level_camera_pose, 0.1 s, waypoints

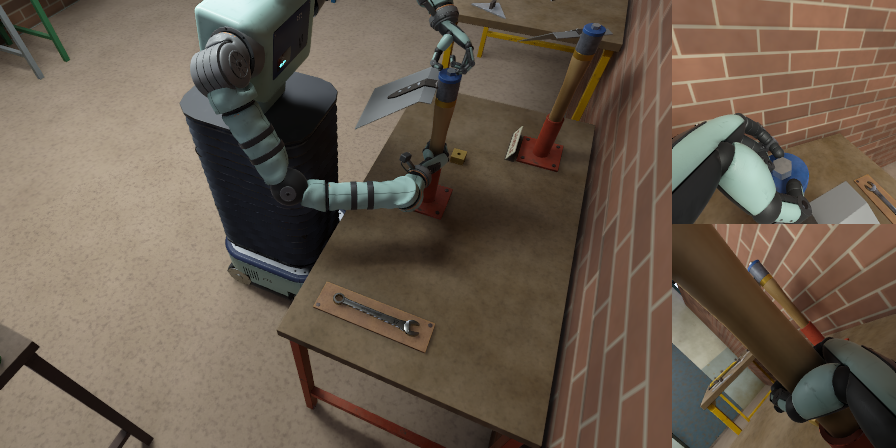R 238 812 928, -4 1 100, 100 0 4, 0, tips 13 39 101, 16 45 102, 4 34 102. L 234 576 884, -33 70 -63, -89 0 46, 17, tips 14 -19 91, 14 -60 92, 5 -36 62. Base. Camera 1657, -2 78 62, 100 3 0
R560703482496501600600500504000t500500500i500500500m500500500 L559644471467570437411500546017t500500500i500500500m500500500 B500500500

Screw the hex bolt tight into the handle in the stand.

R560703482495500600600500505000t502525486i500487493m500494496 L559644470474560424405500532017i500499500m500500499 B500500501
